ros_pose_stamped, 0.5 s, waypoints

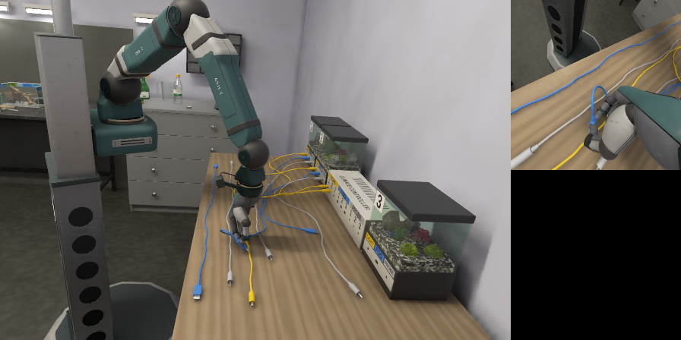R 219 -477 15, -16 -55 -82, 19 79 -58, 5, tips 17 32 107, 18 58 111, 7 46 61. Base. Camera -174 -1076 491, 53 77 -35, 84 -54 8
pose: {position: {x: 0.2190, y: -0.4775, z: 0.0154}, orientation: {x: -0.118, y: -0.946, z: 0.298, w: 0.050}}
gripper: {position: 0.0048}
thumb: {thumb_x: 0.0169, thumb_y: 0.0321, thumb_z: 0.1073}
index: {index_x: 0.0180, index_y: 0.0578, index_z: 0.1105}
middle: {middle_x: 0.0065, middle_y: 0.0459, middle_z: 0.0611}
base: {forward: 0.0000, left: 0.0000, turn_left: 0.000}

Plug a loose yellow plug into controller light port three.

pose: {position: {x: 0.2190, y: -0.4776, z: 0.0152}, orientation: {x: -0.119, y: -0.946, z: 0.298, w: 0.050}}
gripper: {position: 0.0099}
thumb: {thumb_x: 0.0170, thumb_y: 0.0271, thumb_z: 0.1093}
index: {index_x: 0.0175, index_y: 0.0619, index_z: 0.1106}
middle: {middle_x: 0.0065, middle_y: 0.0458, middle_z: 0.0603}
base: {forward: 0.0001, left: 0.0000, turn_left: 0.000}
